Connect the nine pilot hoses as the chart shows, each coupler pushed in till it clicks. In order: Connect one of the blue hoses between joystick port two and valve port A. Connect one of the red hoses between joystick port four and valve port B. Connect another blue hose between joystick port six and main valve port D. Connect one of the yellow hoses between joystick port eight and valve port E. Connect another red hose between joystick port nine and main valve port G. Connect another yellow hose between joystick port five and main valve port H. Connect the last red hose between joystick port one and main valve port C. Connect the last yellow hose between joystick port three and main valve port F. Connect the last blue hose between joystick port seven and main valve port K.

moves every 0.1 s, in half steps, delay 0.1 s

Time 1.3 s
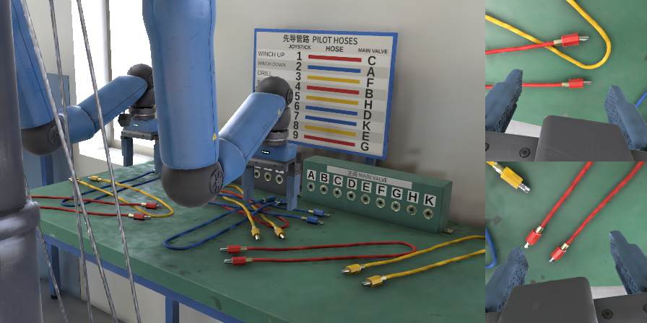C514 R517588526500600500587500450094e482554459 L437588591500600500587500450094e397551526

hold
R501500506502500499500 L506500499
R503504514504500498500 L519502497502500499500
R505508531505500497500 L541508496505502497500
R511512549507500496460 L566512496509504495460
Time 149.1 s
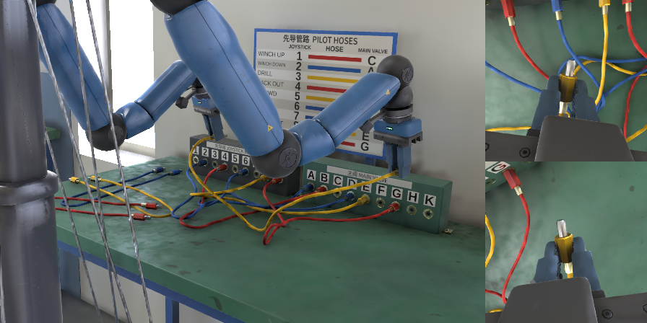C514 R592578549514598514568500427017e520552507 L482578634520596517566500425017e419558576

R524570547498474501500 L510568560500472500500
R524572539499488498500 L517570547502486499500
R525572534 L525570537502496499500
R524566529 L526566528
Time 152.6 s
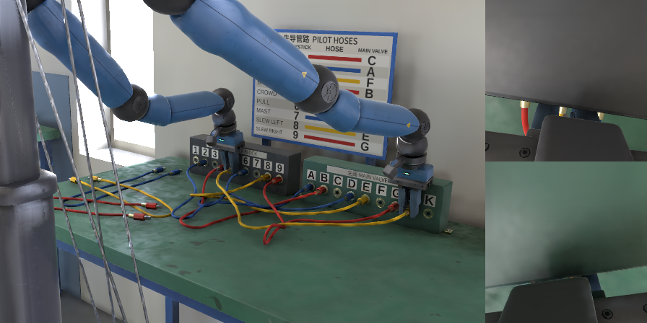C514 R606607570509599512579500439017e538526523 L493607657514597519579501439017e431545591

R517500520 L520502520
R510500510 L511500512
R502498503 L504500502
R499498498505498496500 L502500499
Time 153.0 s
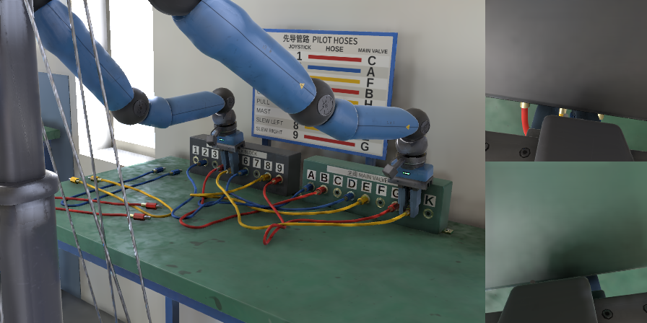C514 R606607570510599512579500439017e534534521 L493607657514597518579500439017e429547590

R498498497 L498500497505500496500
R496498498 L498498497
hold
L498498497
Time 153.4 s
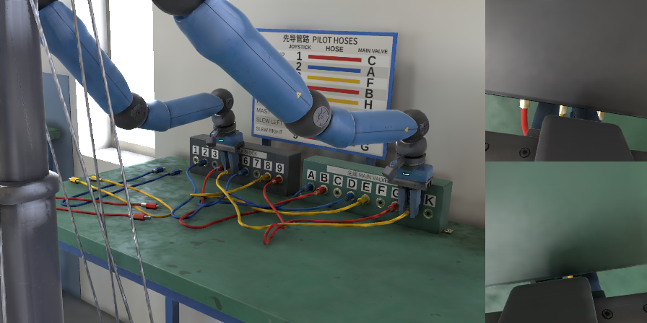C514 R606607570511599513579500439017e532537519 L493607657515597520579500439017e428549588

hold
R495498496500500500517 L496498495502500499517
R498498497 L498498497
R499498498 L499498498
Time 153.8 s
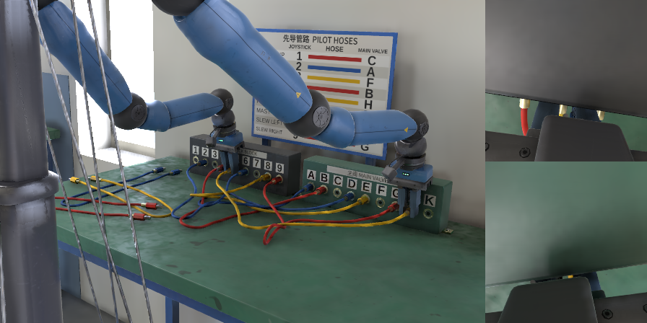C514 R606607570511598513579499439017e532536519 L493607657515597520579500439020e428549588

hold
hold
L500500500
hold
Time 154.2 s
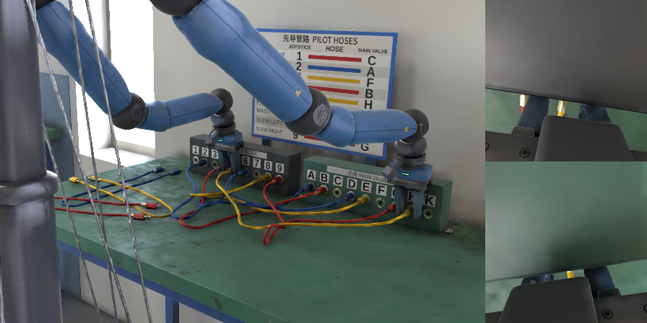C514 R605607569511598513579500439034e533536519 L493607657515597520579500439034e428549588

hold
hold
R500498500
hold
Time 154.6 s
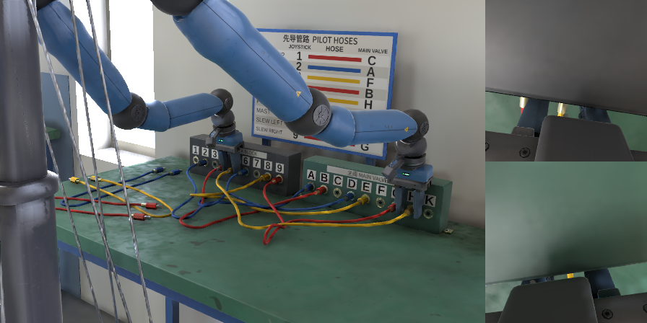C514 R606607570511599513579500439034e533536519 L493607657515597520579500439034e428549588

hold
R499490498 L499490498
R496476495 L496476495
R491454492 L494454492
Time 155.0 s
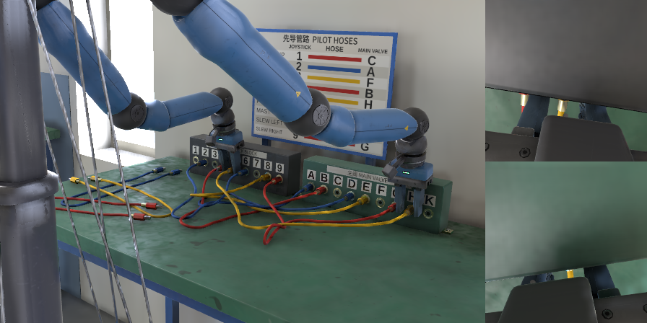C514 R605604569511598513579500439034e532537519 L493604657515597520579500439034e428549588

R489434488 L492434489
R482424486500502500500 L488422484500502500500
R471424487500504500500 L485422479500504500500
R450440490500510500500 L480440473498508501500
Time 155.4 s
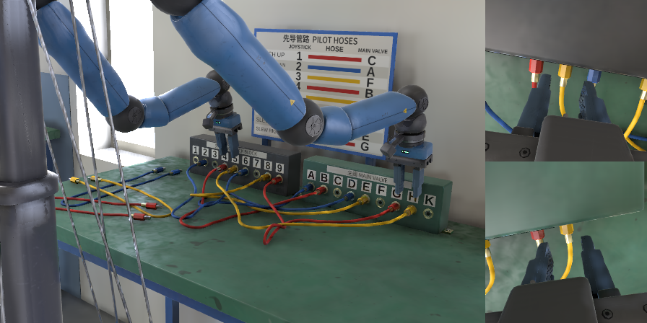C514 R601588567512598514578499438034e528542516 L490588653516596521578500438034e426551586

R430462492501516502526 L475460469498514501526
R410482496502520499500 L471480464500520500500
R396494500502522499500 L468494459500522500500
R390500499500524500500 L464498457500522500500
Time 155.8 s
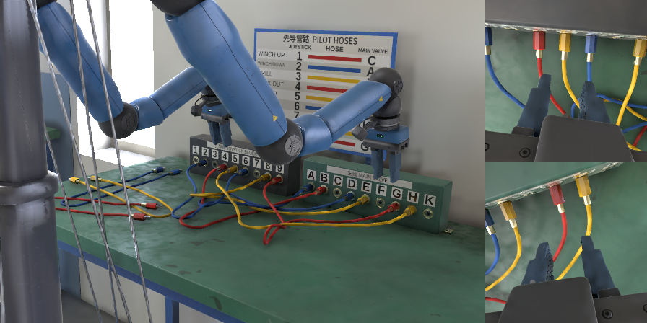C514 R583583566514598513569500427039e514553512 L484583645519597518569500428034e421555581

R390500499500526500500 L465498459500524500500
R390502499502526499500 L466500458498524501500
R390502499502526499500 L468502457498524501500
R388502500502526499500 L466502458500524500500
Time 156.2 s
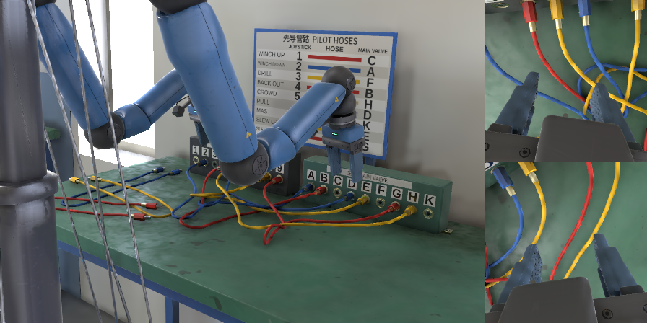C514 R559583565518598511553500415060e498561507 L477583636522597514555500416060e414560575

R390502499503526498500 L466500458500524500500
R391502501508526497500 L466500458500524500500
R391500501509524496500 L466500458500522500500
R391500501509522496500 L466500458500522500500
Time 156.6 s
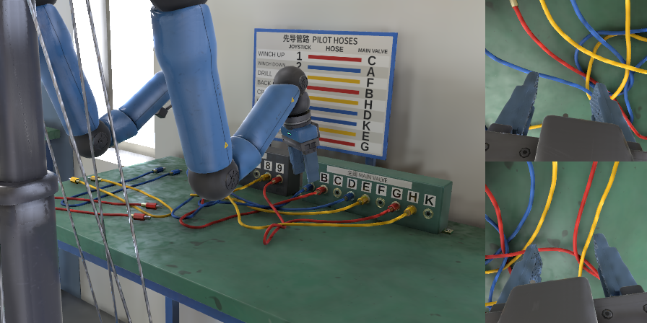C514 R537583565523597512538502407060e488565502 L470583628524597511540500408060e409563570

R391502501512522496500 L465500456500524500500
R392502502513524498500 L466500458502524499500
R391500504513522501500 L466500458503522498500
R391500504514520502500 L468500459505522496500
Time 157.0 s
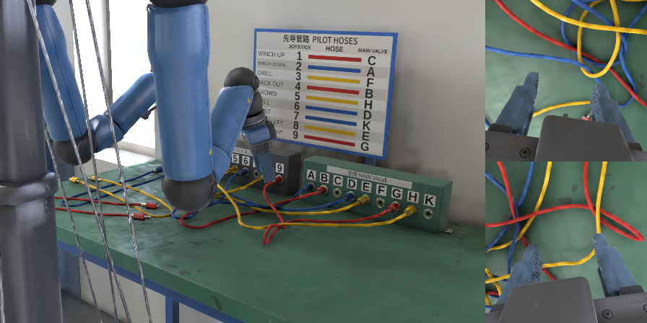C514 R510583566528594516519511402060e476568490 L461583617527596507521502402060e400567561

R390502502515522504500 L468500459505522496500
R390502502515520507500 L466500458503522498500
R391506504514520509500 L468500457503524498500
R397522502508520511500 L468504459503524498500
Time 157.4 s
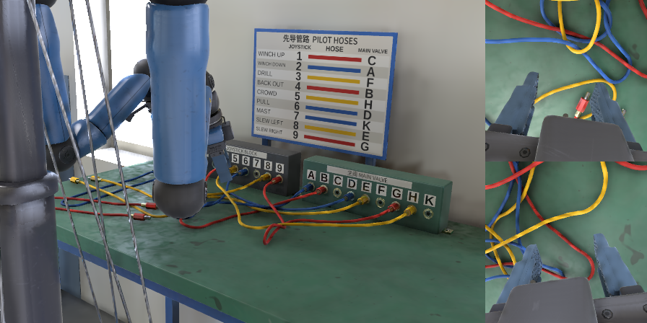C514 R486583566528593523502523403060e474568484 L454583608531595506504505400060e392568552

R404536501502520513500 L468508459502522499500
R416550500494518512500 L469508461501520502500
R429558498490516510500 L471510464501518502500
R447550499490514507500 L478508474500514500500
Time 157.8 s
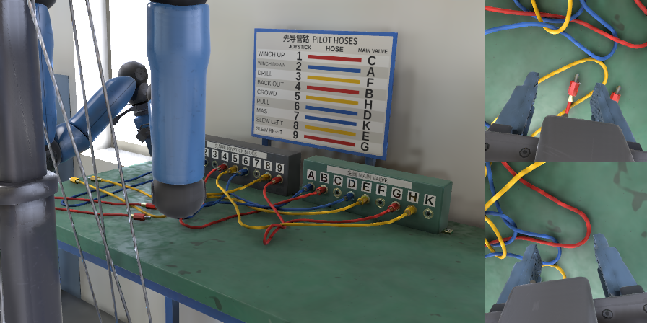C514 R467593566524596516487520403060e473568485 L447585599531595502488506401060e385568544

R466536498491510504500 L485504483500510500500
R484518499 L493502490
R496504501
R498500501
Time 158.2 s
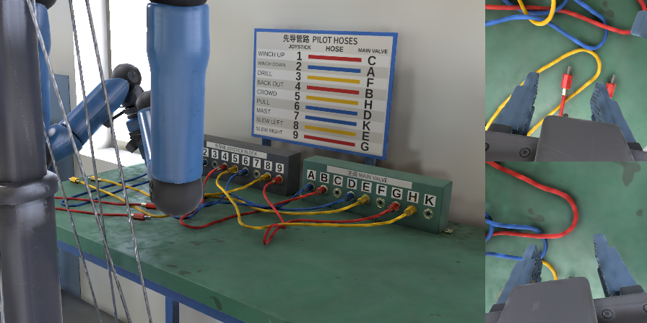C514 R463598566523597511482516403060e472568487 L445585596531595501483507402060e383568541

hold
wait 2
B499503500
B497510500
B495520500
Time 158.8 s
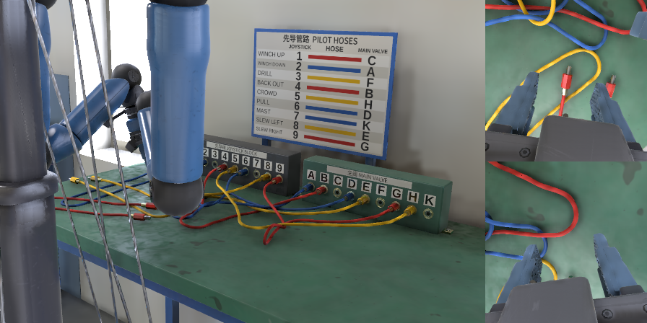C514 R462598566522597512482516403060e470568488 L445585597531595501483506402060e382568542

B493529500
B490536501
B489540501
L496500501500502500500 B489540500
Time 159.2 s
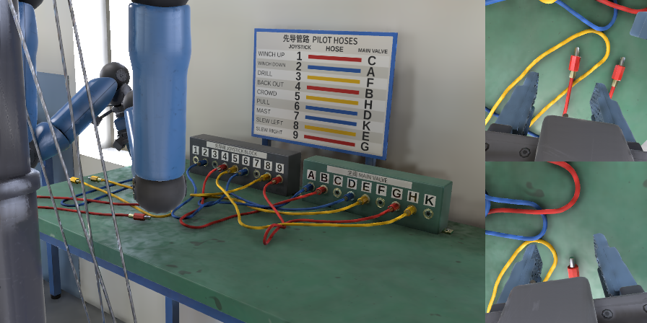C514 R449598571522597512482516403060e456568494 L431585602531595501484506402060e367568548

B490538500
B491533500
B493526500
R503500498 B496516500
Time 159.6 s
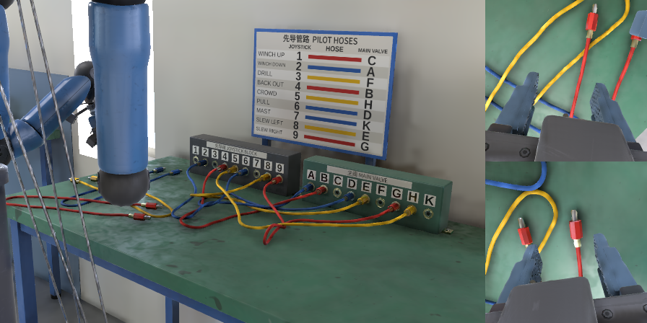C514 R433598578523597511482516403060e442568500 L415585609531595501483506402060e353568554

B498507500
hold
hold
hold
